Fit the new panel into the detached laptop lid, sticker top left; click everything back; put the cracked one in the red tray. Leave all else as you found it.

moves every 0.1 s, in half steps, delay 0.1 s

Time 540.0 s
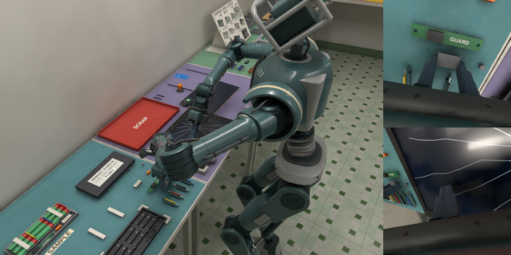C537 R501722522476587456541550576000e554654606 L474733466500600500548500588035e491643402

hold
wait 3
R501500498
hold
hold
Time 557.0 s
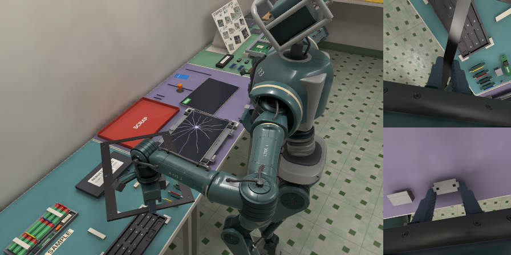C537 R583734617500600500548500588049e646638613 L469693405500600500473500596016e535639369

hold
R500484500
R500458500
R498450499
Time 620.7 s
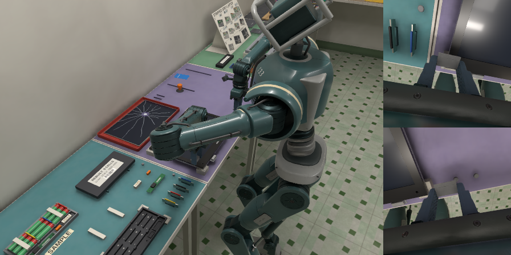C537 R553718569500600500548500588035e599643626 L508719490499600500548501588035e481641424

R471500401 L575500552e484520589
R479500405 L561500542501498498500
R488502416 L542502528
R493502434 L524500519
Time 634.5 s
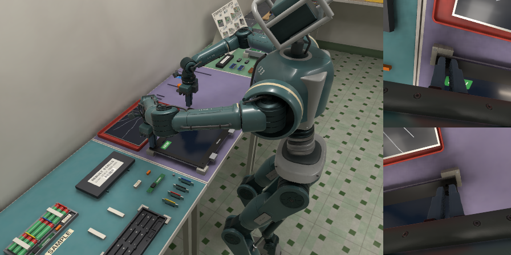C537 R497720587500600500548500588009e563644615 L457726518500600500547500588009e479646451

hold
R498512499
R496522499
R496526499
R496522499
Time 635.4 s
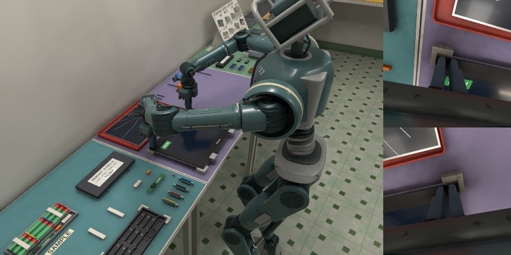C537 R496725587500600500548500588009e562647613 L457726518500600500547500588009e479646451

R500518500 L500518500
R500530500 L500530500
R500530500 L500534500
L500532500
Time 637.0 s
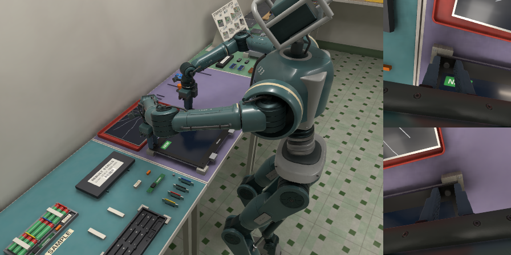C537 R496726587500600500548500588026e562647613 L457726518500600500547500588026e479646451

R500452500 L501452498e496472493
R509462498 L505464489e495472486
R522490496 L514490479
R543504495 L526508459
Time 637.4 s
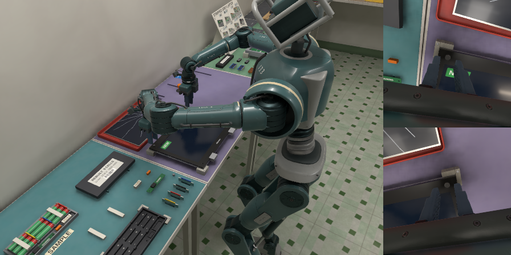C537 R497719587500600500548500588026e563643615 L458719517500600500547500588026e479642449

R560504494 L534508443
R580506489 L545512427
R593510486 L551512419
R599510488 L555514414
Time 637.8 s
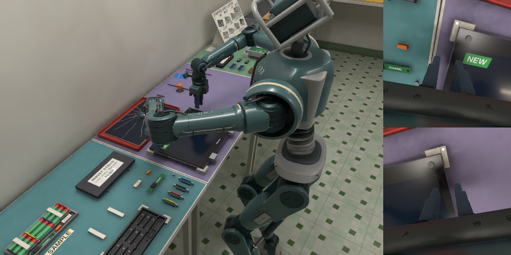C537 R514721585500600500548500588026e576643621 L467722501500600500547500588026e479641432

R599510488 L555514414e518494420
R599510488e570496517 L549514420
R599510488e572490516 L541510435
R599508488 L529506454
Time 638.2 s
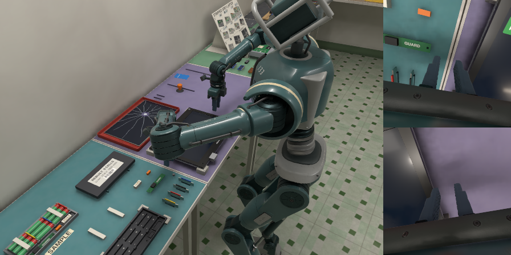C537 R535722582500600500548500588026e592642625 L478724485499600500547500588026e484640416

R597508487 L519504470
R586508489501502498500 L508502488
R573508491 L503502497
R551506495
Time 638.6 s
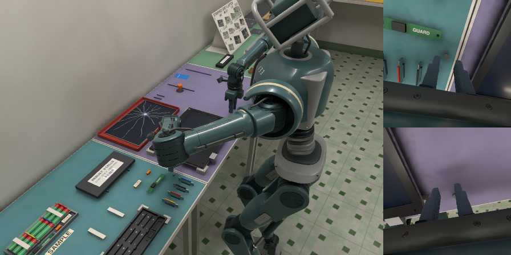C537 R554724579500600500549500587026e607642626 L480725481500600500547500588026e485640412

R530502496
R513502497
hold
hold
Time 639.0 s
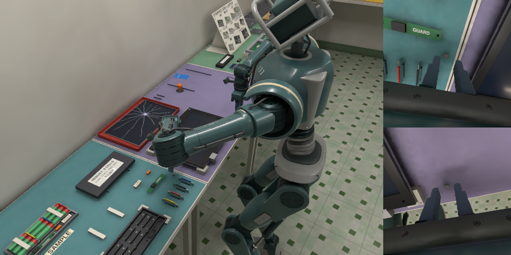C537 R558724579500600500549500587026e610642625 L480725481500600500547500588026e485640412

R500500500
L498502499
R501510498 L498510499
R503522497499498502500 L498522499
R503532497 L496532499
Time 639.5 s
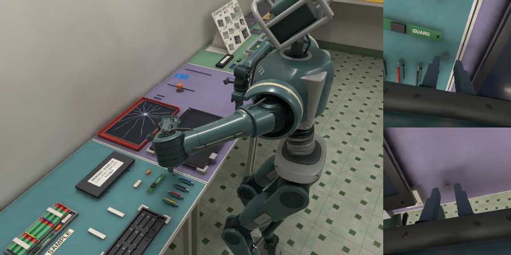C537 R558727578500600500548500588026e610643625 L480727481500600500547500588026e485641413

R501534496 L496536499
R501526496 L498528499
R501516498 L500518500
hold
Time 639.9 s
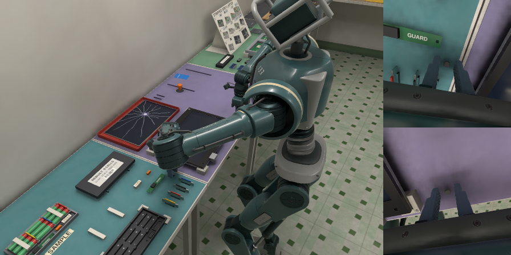C537 R558732578499600500548501588026e608645625 L479733481500600500547500588026e485644414

R500502500
R500500500500500500474 L501500498500500500474
hold
L500500500
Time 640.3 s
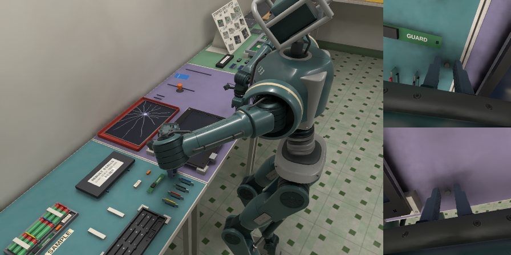C537 R558732578499600499548501588016e608645625 L479733480500600500547500588014e485644414

hold
hold
hold
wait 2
R500490500 L500490500
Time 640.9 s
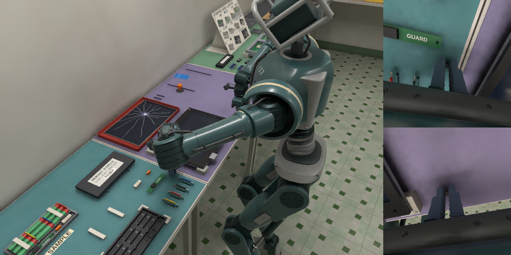C537 R558732578499600500548501588009e608645625 L479733481500600500547500588009e485644414

R500476500 L502476501
R496458493 L508460502
R489448480 L517450505
R480452461 L534454512
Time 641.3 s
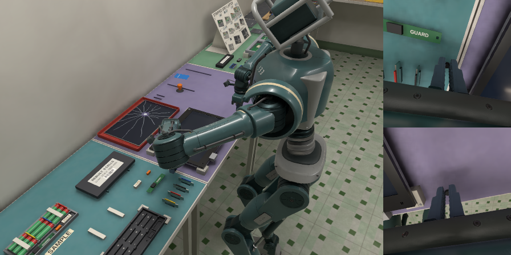C537 R558726577499600500548501588009e609643625 L480727481500600500547500588009e485642413

R470464444e427500501 L553464517e493482509
R462482434 L577480523
R464494434 L590492529
R473500449 L590500529
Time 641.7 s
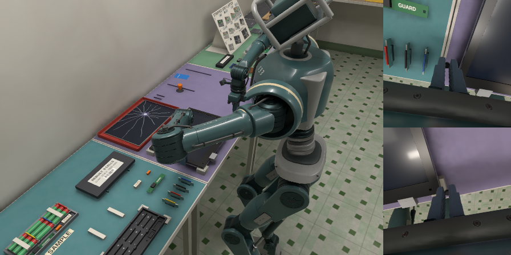C537 R551720563500600500548500588009e590645624 L496721486499600500547501588009e483640417

R482502468 L577502523
R492502485 L553502517501500498500
L534502512
R500500500 L517500507
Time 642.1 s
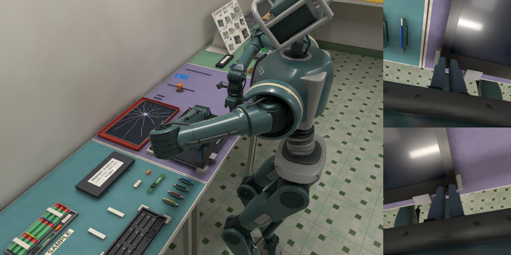C537 R548720559500600500548500588009e584646623 L508721490500600500547500588009e481643424

hold
hold
hold
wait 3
R500510500 L498510499
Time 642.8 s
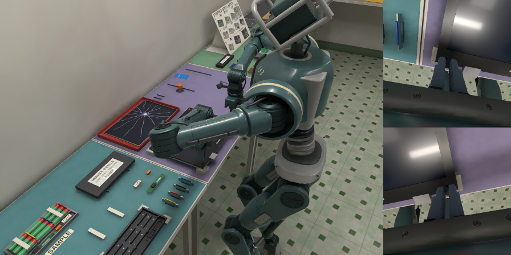C537 R548720559500600500548500588009e584646623 L509721490500600500547500588009e481643424

R500520500 L496520499
R498524499 L499524498
R498520499 L498522499
R501516498 L498516499
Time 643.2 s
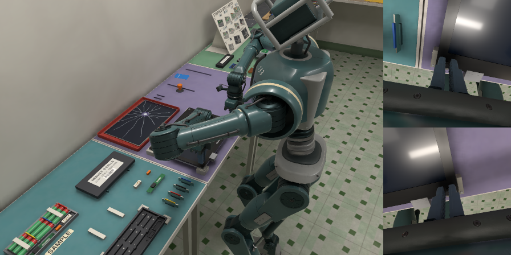C537 R548724559500600500548500588009e584649622 L509725490500600500547500588009e482646425

R500512500 L500512500e499500504
hold
hold
R500504500
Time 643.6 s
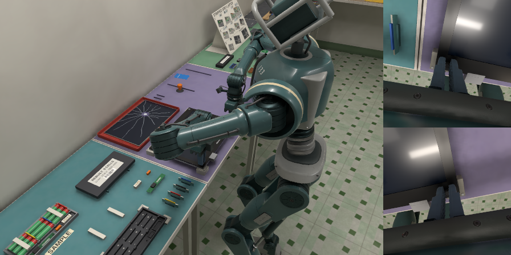C537 R548725559500600500548500588009e584649622 L509726490500600500547500588009e481645425

hold
R500506500 L498508499
R500516500 L498520499
R502528501 L500530500
R502530501 L498532499
R502528501 L498530499
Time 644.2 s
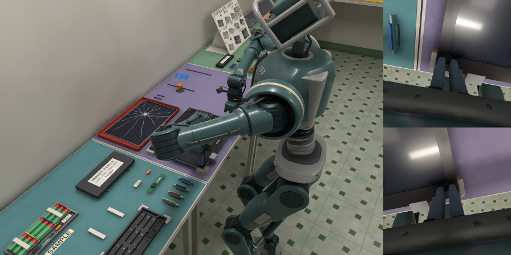C537 R548726559499600500548500588009e583649622 L509727490500600500548500588009e481646425

R500512500 L498514499
R500496500 L498498499
R500494500 L498496499
hold
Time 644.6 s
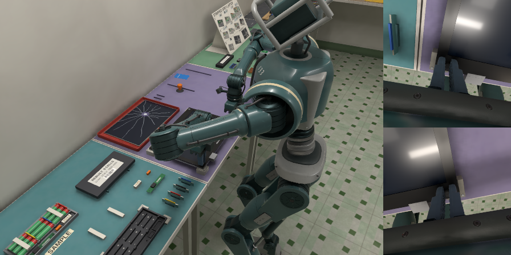C537 R548726559500600500548500588009e584650622 L509727490501600500547500588009e481646425

R500494500 L498496499
hold
hold
hold
R500502500 L498504499
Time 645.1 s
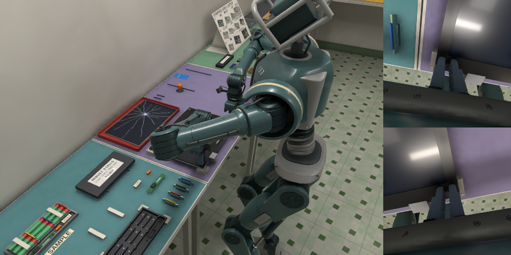C537 R548725559500600500548500588009e584649622 L509726490500600500547500588009e481646425

R500504500500500500517 L498506499500500500517
hold
L498502499
hold
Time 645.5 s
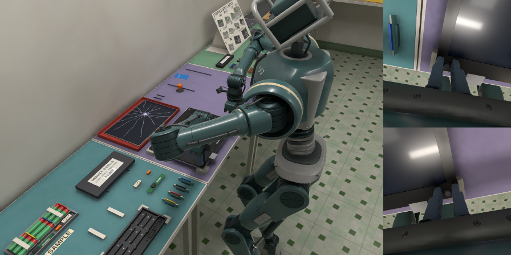C537 R548726559500600500548501588026e584649622 L508727490500600500547500588023e482646425

R500498500 L501498498
R500474500 L501476498
R500452500 L500450500
R499454502 L498448499
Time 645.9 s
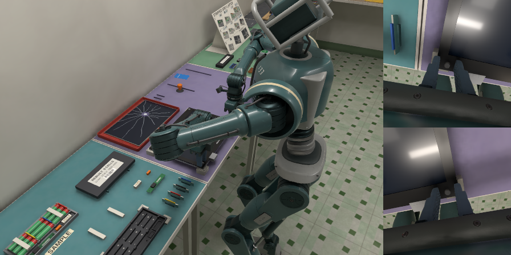C537 R548722559500600500548500588026e584647623 L508723490500600500547500588026e481644424

R501468504 L493454496e501470490
R498464508 L488444492e502458484
R499450512 L486430492e505458481
R500442515 L489438493
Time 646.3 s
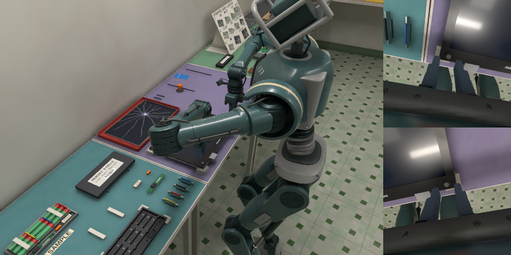C537 R548713560500600500548500588026e587642624 L507711489500600500547500588026e482636420

R500444515 L493458496
R501458511 L495480496
R500474508e508480502 L498494499
R501488504 L500500500
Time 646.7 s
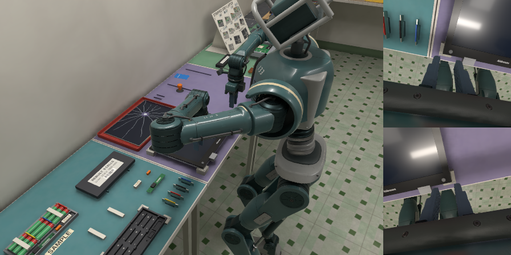C537 R548703563500600500548500588026e590637625 L505703488501600500547500588026e483633418

L500500500499500502500
R500500500
hold
hold
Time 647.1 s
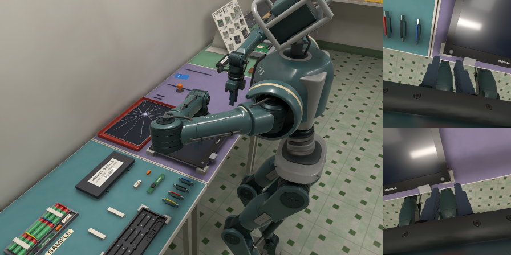C537 R548702564500600500548500588026e591637625 L505703488500600500547500588026e483633418

hold
hold
hold
hold
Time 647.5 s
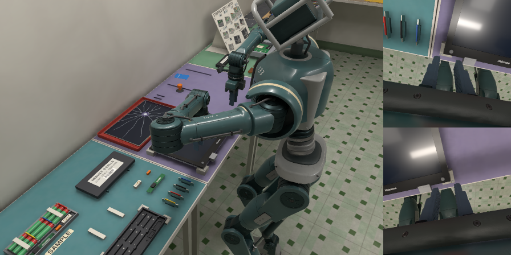C537 R548702564500600500548500588026e591637625 L505703488500600500547500588026e483633418

hold
hold
hold
hold
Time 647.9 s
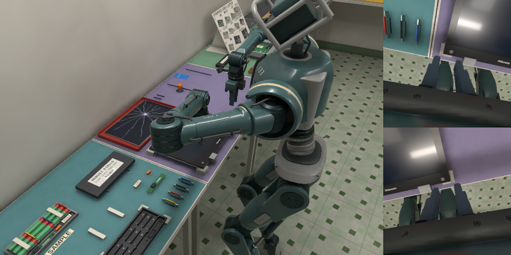C537 R548702564500600500548500588026e591637625 L505703488500600500547500588026e483633418

done
